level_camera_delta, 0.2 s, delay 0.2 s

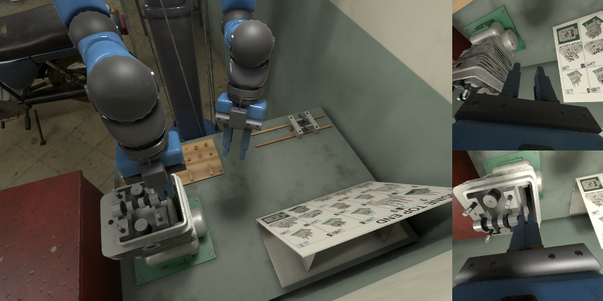R -113 408 176, 2 99 -14, 95 2 31, 5. L 22 437 282, -11 90 -41, 97 0 -24, 28. Base. Camera 714, 0 84 54, 100 -1 0

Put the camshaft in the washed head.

R500520500500500500495 L500500500 B500500500
